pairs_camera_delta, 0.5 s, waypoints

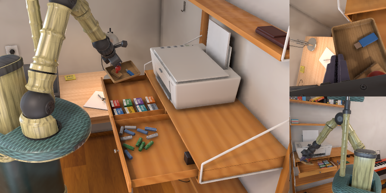R -136 -168 1614, 26 33 91, 55 72 -42, 3. Camera 1798, 0 -87 -50

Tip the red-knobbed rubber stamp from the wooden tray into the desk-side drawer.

position x=+15 y=+15 z=-7 rotation rx=+16.4 ry=-5.8 rz=+10.6 grip=-3
